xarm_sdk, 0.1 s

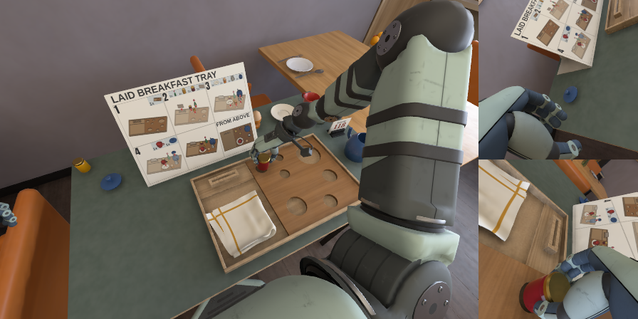R 444 -281 65, -1 0 -100, 42 91 -1, 30, tips 13 17 104, 18 59 105, 3 59 105, -11 52 102. L 436 330 203, 0 0 -100, -77 64 0, 28, tips 13 -19 104, 17 -60 105, 3 -60 105, -11 -60 102. Base. Head -26 53. Camera 120 -32 604, 54 -27 -80, -44 -90 0
right.set_servo_cartesian([443.6, -280.8, 65.3, -179.6, -0.5, 155.3])
right.set_gripper_position(315)
right.move_thumb(13.1, 17.0, 104.3)
right.move_index(17.5, 59.5, 105.2)
right.move_middle(2.6, 59.3, 105.2)
right.move_ring(-10.7, 52.2, 102.3)
left.set_servo_cartesian([435.5, 329.8, 203.1, -179.8, 0.0, -129.7])
left.set_gripper_position(299)
left.move_thumb(12.8, -18.7, 104.0)
left.move_index(17.4, -59.6, 105.0)
left.move_middle(3.4, -59.8, 105.2)
left.move_ring(-10.7, -60.2, 102.0)
base.move(0.0, 0.0, 0.0)
head.move(-26.2, 53.0)

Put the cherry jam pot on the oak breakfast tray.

right.set_servo_cartesian([445.6, -278.6, 56.8, -180.0, 0.0, 155.3])
right.set_gripper_position(159)
right.move_thumb(13.9, 36.1, 99.5)
right.move_index(16.9, 46.1, 101.6)
right.move_middle(3.3, 51.1, 102.5)
right.move_ring(-10.8, 52.2, 102.4)
left.set_servo_cartesian([435.8, 330.1, 202.8, -179.8, 0.0, -129.7])
left.set_gripper_position(302)
left.move_thumb(13.0, -17.9, 104.6)
left.move_index(17.4, -60.3, 105.7)
left.move_middle(3.3, -59.6, 105.2)
left.move_ring(-10.9, -60.3, 102.0)
